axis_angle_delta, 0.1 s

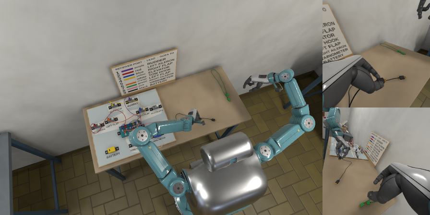R 474 -389 242, -4 31 -95, 75 64 18, 15, tips 15 26 124, 15 68 126, 7 44 74. L 430 -54 124, -18 -48 -86, -96 26 6, 3, tips 16 -34 124, 16 -59 126, 6 -45 63. Base. Camera 23 322 1356, 41 -12 -90, -33 -95 -2

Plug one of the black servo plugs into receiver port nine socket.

right position: 0.1 0.0 0.0; gripper: 1.5; thumb: 0.0 -0.1 0.1; index: 0.0 0.0 0.0; middle: 0.0 0.0 0.0
left position: 1.3 5.2 1.2; rotation: 0.99 -0.11 0.13 7.4; gripper: 0.0; thumb: 0.1 -1.4 -0.5; index: 0.2 1.3 -0.4; middle: 0.0 -0.1 0.0
